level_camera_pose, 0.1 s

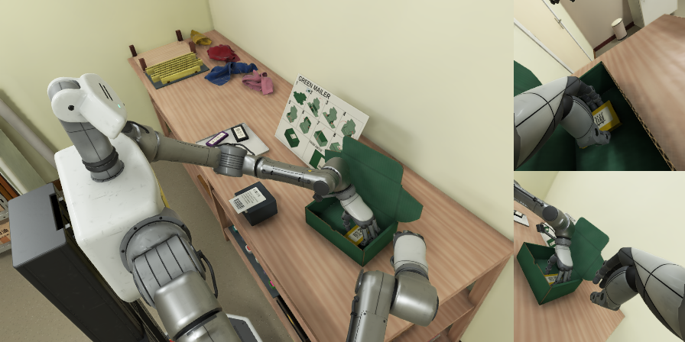R 254 805 519, 15 88 45, 28 -47 84, 16, tips 16 34 134, 25 66 135, 6 67 135, -11 68 131. L 198 989 720, 0 100 0, -66 0 75, 51, tips 13 -16 134, 25 -83 135, 7 -84 135, -12 -83 132. Base. Camera 1016, -9 68 73, 99 13 0
R563701380515588545528453584016t500500500i500500500m500500500r500500500 L550747430500600500434500575051t500500500i500500500m500500500r500500500 B500500500

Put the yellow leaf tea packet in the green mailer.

Rm500501500 L550749430500600500434500575036t499491499i499505500m500502500r500501500
